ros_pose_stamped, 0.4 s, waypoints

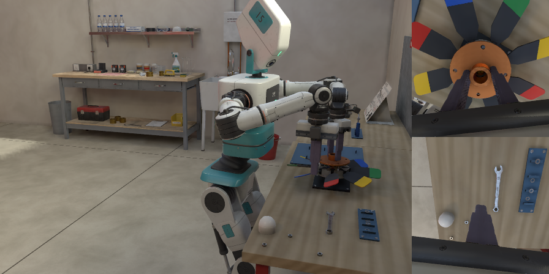R 405 -399 184, 0 0 -100, 100 -1 0, 0. L 420 -3 123, 0 0 -100, 68 -74 0, 43. Base. Camera 615 -1723 651, -40 88 -26, 91 42 -1
right_pose: {position: {x: 0.4054, y: -0.3988, z: 0.1843}, orientation: {x: -0.712, y: -0.703, z: 0.002, w: 0.001}}
right_gripper: {position: 0.0000}
left_pose: {position: {x: 0.4199, y: -0.0034, z: 0.1226}, orientation: {x: -0.932, y: -0.362, z: 0.000, w: 0.000}}
left_gripper: {position: 0.0431}
base: {forward: 0.0000, left: 0.0000, turn_left: 0.000}

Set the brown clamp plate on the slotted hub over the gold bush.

right_pose: {position: {x: 0.4053, y: -0.3988, z: 0.1844}, orientation: {x: -0.712, y: -0.703, z: 0.002, w: 0.001}}
right_gripper: {position: 0.0005}
left_pose: {position: {x: 0.4193, y: -0.0039, z: 0.1125}, orientation: {x: -0.932, y: -0.362, z: 0.000, w: 0.000}}
left_gripper: {position: 0.0331}
base: {forward: -0.0001, left: 0.0000, turn_left: 0.000}
